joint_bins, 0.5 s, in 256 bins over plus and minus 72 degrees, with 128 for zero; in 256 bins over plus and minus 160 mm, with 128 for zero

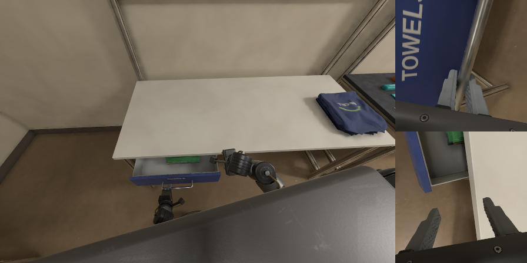R joints -10 19 -17 128 -33 -88 -26, 378 -226 931, 47 -5 -88, 88 -10 47, 65. L joints 3 10 -75 60 45 -16 -51, 381 90 704, 80 -16 -58, -57 11 -82, 14. Torso joints 917. Base. Head -14 54. Camera 119 -18 1603, 56 -14 -81, -25 -97 0

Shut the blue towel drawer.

128 128 128 128 128 128 128 151 136 123 132 118 119 128 132 21 128 128 128 128 128 128
